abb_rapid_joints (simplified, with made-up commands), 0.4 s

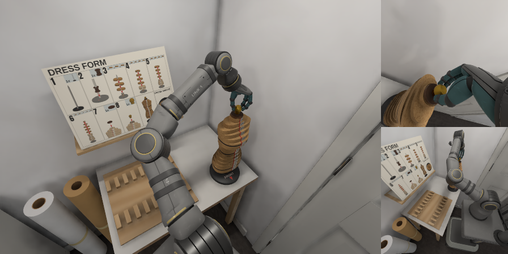R joints 6 72 -115 81 57 83 27, 261 -427 426, 0 -1 -100, -57 -82 0, 21, tips 12 19 104, 20 51 106, 5 53 105. Torso joints 552. Base. Camera -2 98 831, 52 -52 -67, -71 -71 0
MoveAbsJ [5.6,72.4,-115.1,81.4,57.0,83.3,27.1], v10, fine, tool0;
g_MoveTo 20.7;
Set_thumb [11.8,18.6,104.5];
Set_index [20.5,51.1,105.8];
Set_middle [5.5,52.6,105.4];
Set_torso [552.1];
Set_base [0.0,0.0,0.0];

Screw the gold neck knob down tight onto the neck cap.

MoveAbsJ [13.3,74.5,-115.7,68.5,52.3,96.4,48.5], v150, fine, tool0;
g_MoveTo 19.9;
Set_thumb [11.7,17.5,104.5];
Set_index [20.4,52.3,105.8];
Set_middle [5.6,53.6,105.3];
Set_torso [551.3];
Set_base [0.1,0.0,0.0];
